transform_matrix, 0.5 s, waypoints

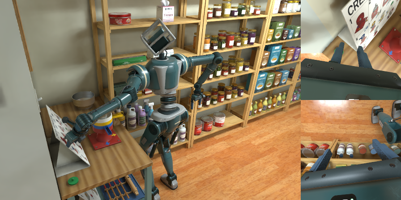R -4 -449 756, -1 0 -100, 0 100 0, 110. L -78 783 1015, 56 14 -82, 25 -97 0, 36. Base. Camera -1058 1156 1751, 64 -62 -45, -69 -72 0
right matrix: -1.000 -0.001 -0.005 -0.004 -0.001 1.000 0.003 -0.449 0.005 0.003 -1.000 0.756; gripper: 0.110
left matrix: 0.793 0.249 0.555 -0.078 0.206 -0.968 0.141 0.783 0.573 0.002 -0.820 1.015; gripper: 0.036
base: 0.000 0.000 0.000

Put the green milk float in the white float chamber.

left matrix: 0.611 0.650 0.451 -0.100 0.519 -0.760 0.393 0.817 0.598 -0.006 -0.801 0.925
